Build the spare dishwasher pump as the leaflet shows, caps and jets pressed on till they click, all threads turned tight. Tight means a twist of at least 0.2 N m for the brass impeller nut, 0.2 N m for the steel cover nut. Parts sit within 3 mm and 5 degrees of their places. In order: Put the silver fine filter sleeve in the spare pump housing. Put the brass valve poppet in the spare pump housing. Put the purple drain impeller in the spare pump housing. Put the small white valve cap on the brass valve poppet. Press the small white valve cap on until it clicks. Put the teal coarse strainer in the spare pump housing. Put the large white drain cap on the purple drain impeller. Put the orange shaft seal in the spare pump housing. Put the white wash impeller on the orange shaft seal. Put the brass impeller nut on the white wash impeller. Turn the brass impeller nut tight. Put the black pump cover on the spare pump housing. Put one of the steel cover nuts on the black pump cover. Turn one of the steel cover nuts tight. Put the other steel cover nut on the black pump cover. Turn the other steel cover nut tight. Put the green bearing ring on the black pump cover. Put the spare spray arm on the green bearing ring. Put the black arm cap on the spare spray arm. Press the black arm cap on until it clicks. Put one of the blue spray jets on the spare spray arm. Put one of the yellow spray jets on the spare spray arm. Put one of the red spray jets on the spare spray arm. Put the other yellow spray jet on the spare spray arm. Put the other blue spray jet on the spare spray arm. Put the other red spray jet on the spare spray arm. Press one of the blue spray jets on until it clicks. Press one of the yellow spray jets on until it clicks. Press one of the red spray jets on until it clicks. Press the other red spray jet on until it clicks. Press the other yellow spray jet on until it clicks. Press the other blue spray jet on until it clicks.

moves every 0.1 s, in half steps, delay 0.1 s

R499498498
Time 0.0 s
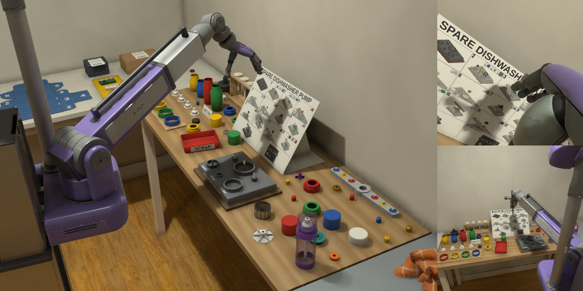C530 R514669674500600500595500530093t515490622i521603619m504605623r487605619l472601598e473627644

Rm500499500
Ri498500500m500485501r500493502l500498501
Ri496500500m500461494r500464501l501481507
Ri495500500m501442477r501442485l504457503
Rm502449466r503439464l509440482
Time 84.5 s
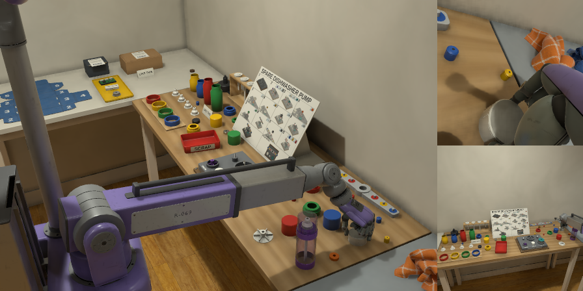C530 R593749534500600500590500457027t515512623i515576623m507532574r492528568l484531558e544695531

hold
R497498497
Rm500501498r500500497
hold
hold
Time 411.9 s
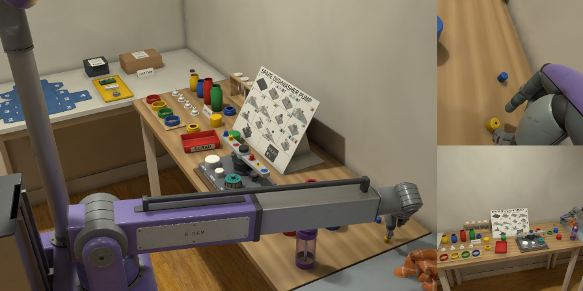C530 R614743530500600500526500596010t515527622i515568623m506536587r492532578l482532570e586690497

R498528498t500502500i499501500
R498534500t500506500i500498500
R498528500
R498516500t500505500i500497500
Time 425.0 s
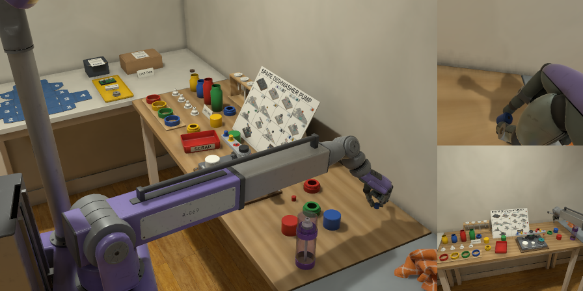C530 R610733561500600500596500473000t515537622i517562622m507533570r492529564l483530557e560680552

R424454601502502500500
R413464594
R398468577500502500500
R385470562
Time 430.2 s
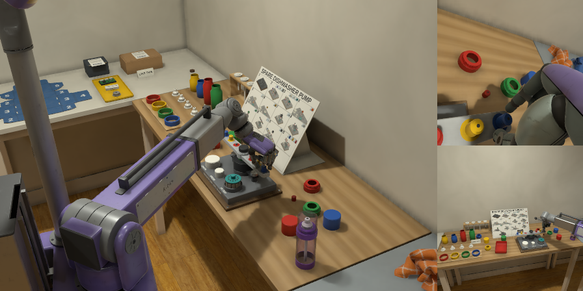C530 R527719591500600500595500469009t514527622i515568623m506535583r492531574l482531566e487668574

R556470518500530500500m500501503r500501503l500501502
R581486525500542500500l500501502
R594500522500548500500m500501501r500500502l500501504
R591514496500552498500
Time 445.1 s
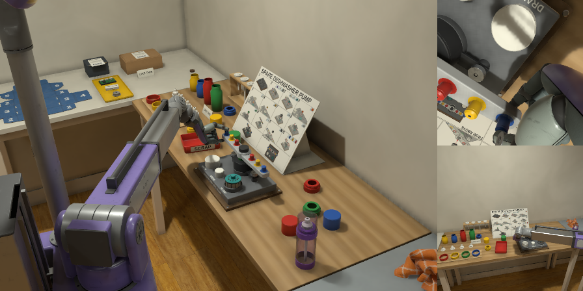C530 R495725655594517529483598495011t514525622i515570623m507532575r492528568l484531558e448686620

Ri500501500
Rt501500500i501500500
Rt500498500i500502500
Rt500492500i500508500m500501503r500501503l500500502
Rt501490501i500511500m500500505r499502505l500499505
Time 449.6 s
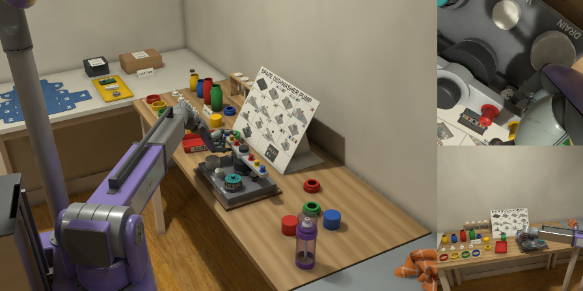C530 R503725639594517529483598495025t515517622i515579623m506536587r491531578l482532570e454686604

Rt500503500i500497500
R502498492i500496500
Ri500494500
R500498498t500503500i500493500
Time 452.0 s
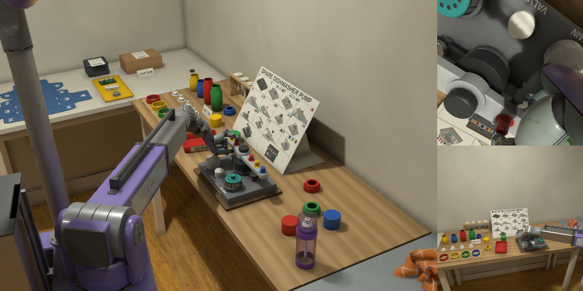C530 R504725636594517529483598495020t514519621i515575623m506533580r492530573l483531563e455686602

Rt501496500i500506500r500501503
Rt501500501i500502500m500501503r500501503
R496496497i500499500m500501503l500501502
R479492492l500501504
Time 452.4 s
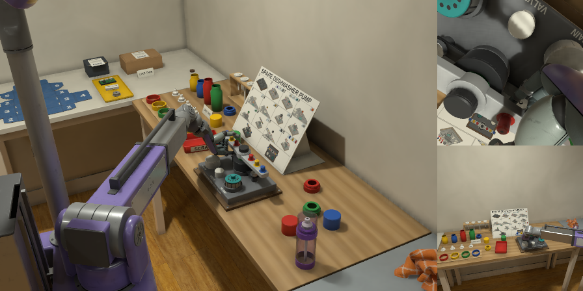C530 R504725636594517529483598495028t515515622i515580623m506535585r492531577l482532567e455686602

R461488482t500501500
R456486456i500499500l500500502
R470486430l500500501
R500490412l500500501
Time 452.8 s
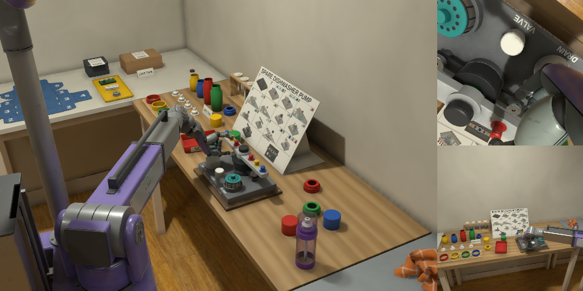C530 R496722628594517529483598495027t515516622i515580623m506536586r492531578l482532570e448684594

R527496408
R544500407
R545500420
R546502448
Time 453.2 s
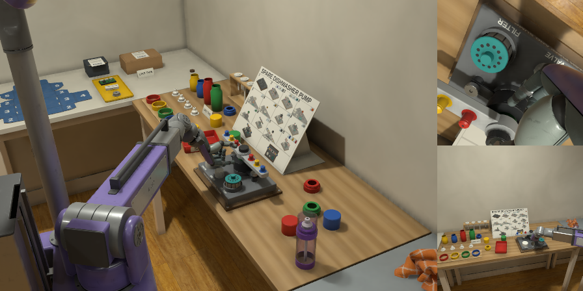C530 R503722610594517529483598495026t515516622i515579623m506536586r492531578l482532570e454684576

R541504478
R528504494
hold
hold
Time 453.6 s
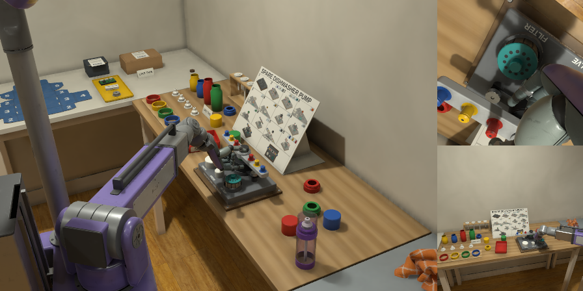C530 R509723608594517529483598495026t515516622i515579623m506536586r492531578l482532570e458684574

hold
R514502503
R527504508i500498500
R533506509t500504500i500494500
R529504508
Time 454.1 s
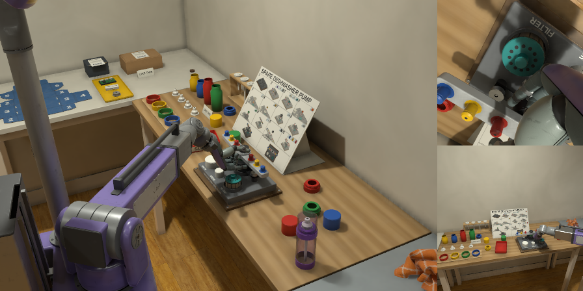C530 R513724609594517529483598495025t515517622i515577623m506536586r492531578l482532570e462685575

R518502504i500495500
R506500499i500496500
Ri500496500
Rt500503500i500496500
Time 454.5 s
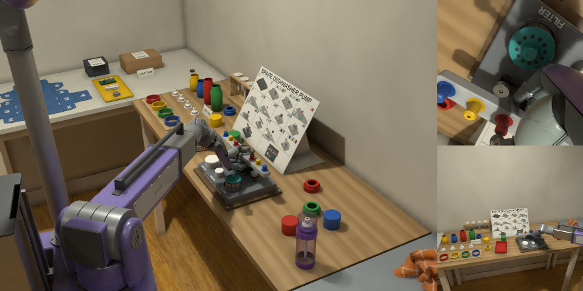C530 R515724610594517529483598495019t515520622i515572623m506536586r492531578l482532570e464686576

Rt500504500i500496500
Rt500505500i500496500
Rt500505499i500495499
Rt502521494i503478495m500499497r500499497l501500498
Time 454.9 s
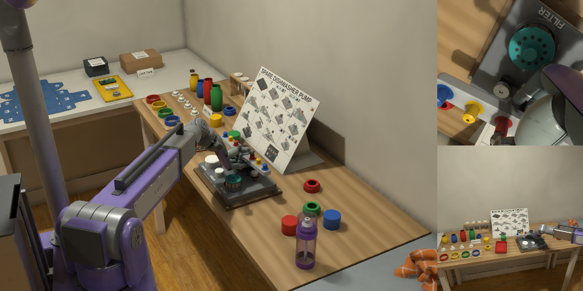C530 R515724610594517529483598495016t515522622i515570623m506536586r492531578l482532570e464686576

Rt504538483i506461485m500498496r500499496l501499496
Rt506548472i509451474m500498496r500499496
Rt506547473i509452474m500498496r500499496l501499496
Rt506547474i510450473m500498496r500499496l502500496
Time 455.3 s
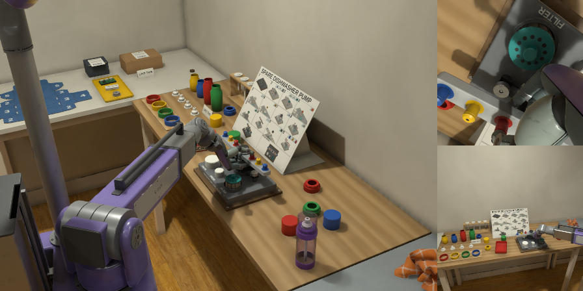C530 R515724610594517529483599495010t516526621i516568623m506534582r492530574l483531566e464686576

Rt506545474i510449472m500499496r500499496l502500496
Rm500499496r500499496l501500496
Ri511448472m500499496r500499496l500499496
Rt507548468i513443464m500499496r500499496
R500496498t507550466i514441462m500499496r500499496l500500497
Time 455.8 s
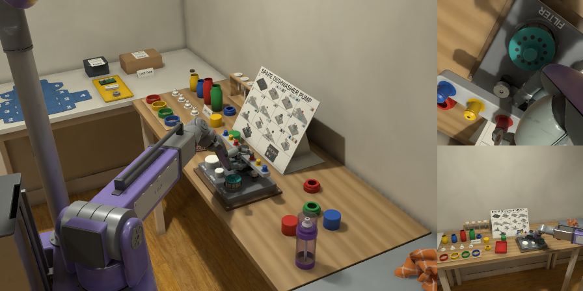C530 R515724610594517529484599495009t516527621i515569623m507532577r492529569l484530560e464686576

R500494498i514440461m500499496r500500496
Rt506547468i514438460m500500497
R500496500t506545469i515436459m500500497r500500497
Rt505544470i515436458m500501498r500500497
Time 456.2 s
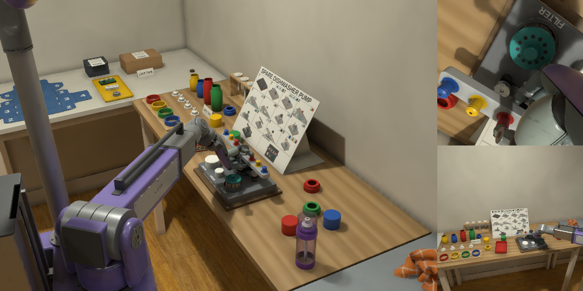C530 R515724610594517529483599495006t517531620i514573623m507532572r492528566l483531557e464685576

Rm500501498
Rr499501498
hold
Rt506545470i515434458
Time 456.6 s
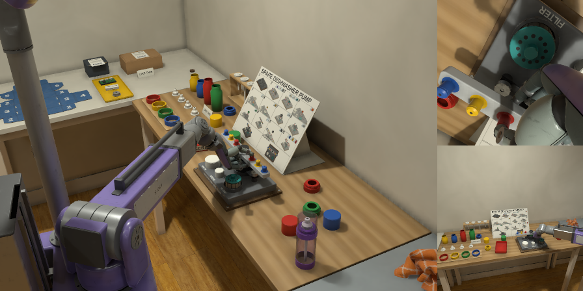C530 R516724610594517529483598495007t517531620i514574622m507533570r492529564l483531556e464685576

Rt505545470
Rt505544470
R500500498t502527487i508454484r500500499
R500504500t500502499i502488498r500500499
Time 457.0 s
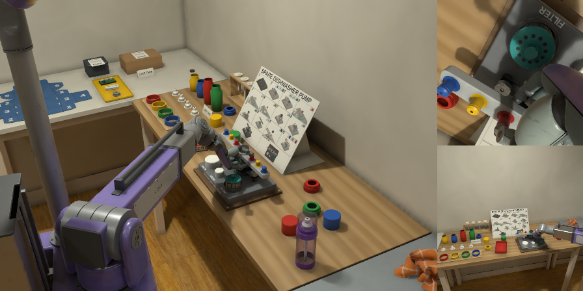C530 R516724610594517529483599495007t517532620i514575622m507533570r492529564l483531556e464685576

R500506500t500499500i500500499r499500500l501500500
Ri499504500r499500500l500500499
Rt500504498i499504500r500500499l499500500
Rt500503499r500500499l500500501
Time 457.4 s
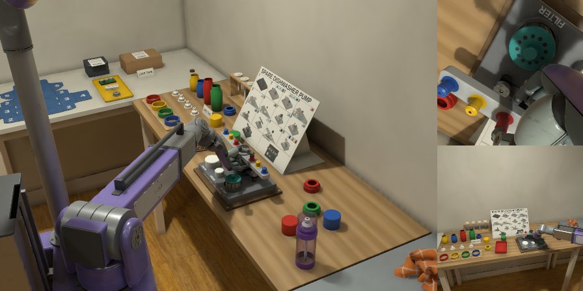C530 R515724610594517529483598495012t517527621i514576622m507533570r491528565l482531556e464686576

Rt500499499i500504501l501500501
Rt498493500i500509500m500501508r500500503l501500505
Rt498488500i501508500m500500508r500501509l500501509
Rt497487501i501504500m500502511l500500507
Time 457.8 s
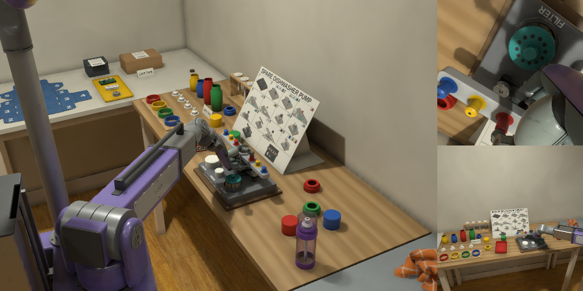C530 R515725610594517529483598495022t516521621i514584623m507533576r492529568l483531560e464686576

Rt499493501i501500500m500501504l500501509
Rt499499501m499503508r500501503l500501506
Rt500502501i500498500r500501503l500502505
Rt500500501i500496500m500502506r499502504l500501504
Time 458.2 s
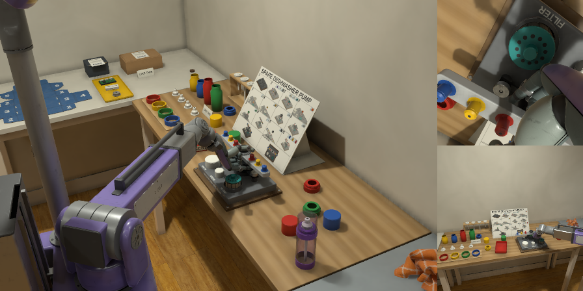C530 R515725610594517529483598495030t515514622i515584623m506535584r492530576l482532568e464686576

R502498498t500503500i500493500
Ri500493500
R502496498i499494500
Ri500494500
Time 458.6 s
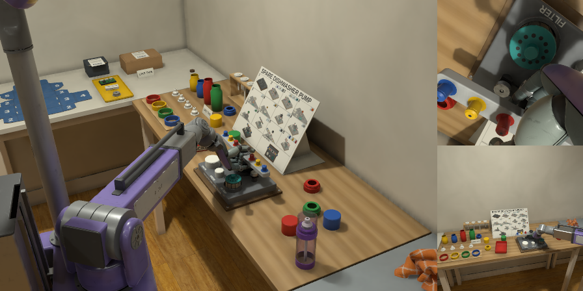C530 R516724610594517529483598495024t515517622i515576623m507536587r491532579l482532571e464686576

R500498498t500501500i500496500
Rt500501500i500495500
Rt500503500
Rt500504500i500496500
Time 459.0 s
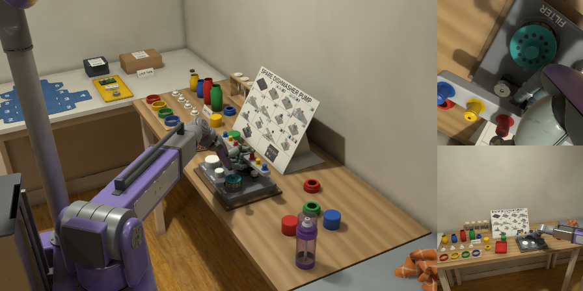C530 R516724610594517529483598495020t515518622i515571623m507536587r491532579l482532571e464686576

Rt500505500i500495500
Rt500501500i500499500
Rt501512497i502487498m500500498r500499498l501500499
Rt503530490i505469491m500498496r501499496l501500497
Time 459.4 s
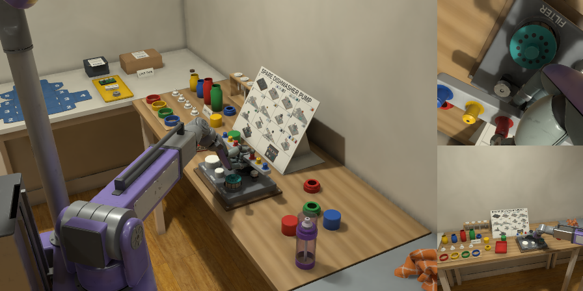C530 R516725610594517529483598495017t515521622i515569623m507536587r491532579l482532570e464686576

Rt506545478i509454478m500498496l502499496
Rt506548474i509451474m500498496r500499496l502499496
Rm500498496r500499496l502499496
Rt506546474m500498496r500499496l501499496
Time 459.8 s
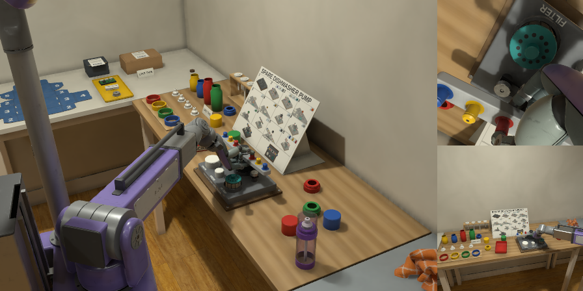C530 R516725610594517529484599495011t515524621i516567623m507534582r492530574l483531565e464686576

Rt506543477i509454476m500499497
Rt502523492i503475492m500500499r500500499l501500500
Rt500499500i500499500m500501502r500501502l500501502
R498496498i501501500
Rt500499500
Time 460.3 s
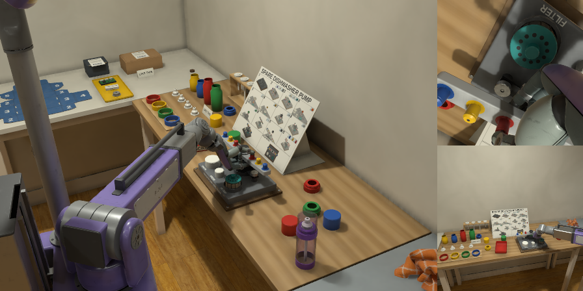C530 R516725610594517529484599495013t515522622i515568623m507533580r492530573l483531564e464686576

Ri501500500l500500501
Rt500499500i500501500
Rt500495500i499505500m500500501l500500501
Rt500492500i499510500m500501503r500500502l500501503
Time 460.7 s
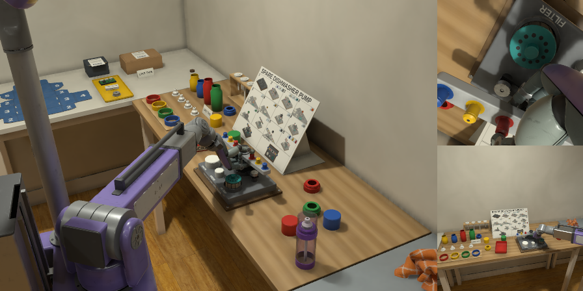C530 R516724610594517529483598495016t515521622i516570623m507534581r492531574l483531565e464686576

Rt500495500i499511500
Ri499509500m500501503r499500502
Rt500501500i500502500m500501502r499500502l499501502
R504498493i500498500m499501502l499501502
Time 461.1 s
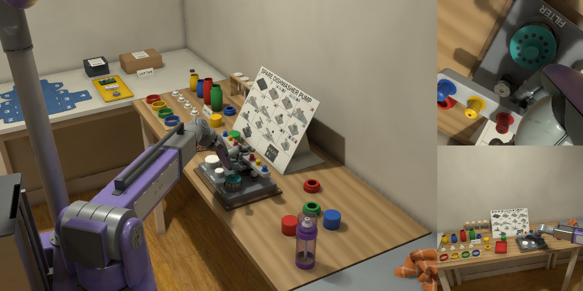C530 R516724610594517529483598495028t515515622i515583623m507535585r491531577l483532567e464686576

R513498476l500501502
R521500459i500499500m500501501l500500502
R524500452t500503500i500497500m500501501l500500502
R521500457i500495500
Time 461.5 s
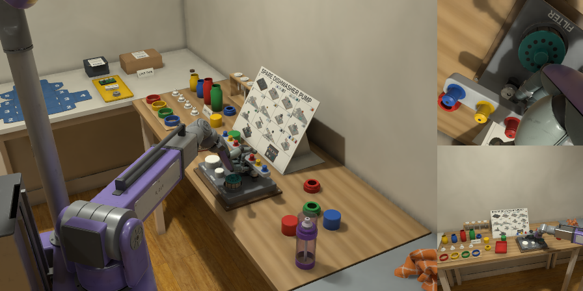C530 R519724605594517529483598495027t515516622i515580623m506536586r491531578l482532570e467686570

R514498474
Rt500502500i500495500
R500498498i500495500
Ri500495500
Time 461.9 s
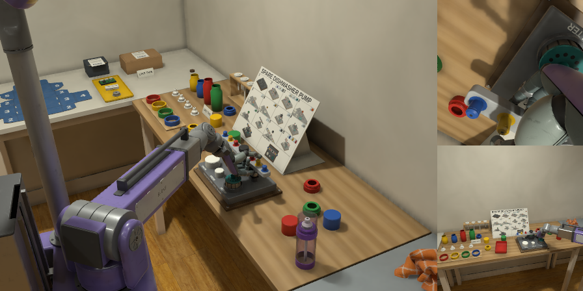C530 R521725600594517529483598495021t515519622i515574623m506536587r491531579l482532570e468686567

Rt500503500i500494500
Rt500504500i500494499
Rt500499500i500498500
Rt501514497i502486497m500499498r500500497l501500499
